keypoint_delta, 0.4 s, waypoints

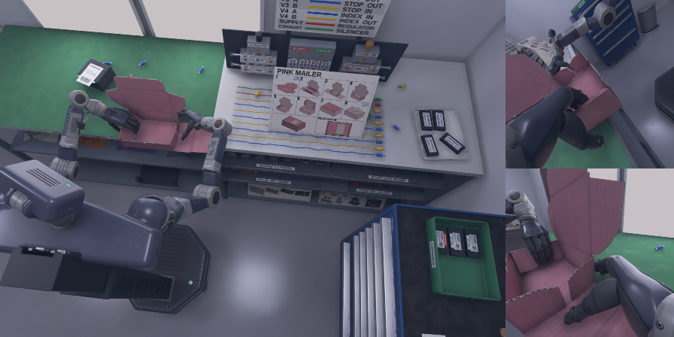R -346 1271 738, -73 67 -15, -41 -25 88, 96, tips 30 -12 122, 21 106 124, 4 107 125, -12 107 121, -28 105 102. L -590 1262 714, 9 100 -2, -98 9 16, 66, tips 15 -9 125, 21 -90 125, 4 -90 125, -13 -92 121, -28 -88 110. Base. Camera 2140, -1 92 38, 100 1 0

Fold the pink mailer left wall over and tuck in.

R499507498500504505500499503t483504500i501502499m500500500r499500501l500500500 L479504504554505491529481496t500495499i500508500m500505500r500501500l500504500 B500500500
